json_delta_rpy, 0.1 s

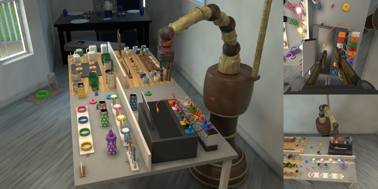R 745 22 390, -2 -4 -100, -95 31 1, 28. Base. Camera 1840 1162 1102, -55 -69 -47, -78 63 -1

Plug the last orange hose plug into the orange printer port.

{"arm": {"position": {"x": 13.8, "y": -4.3, "z": -20.9}, "rotation": {"roll": 3.5, "pitch": -1.6, "yaw": -5.0}}}
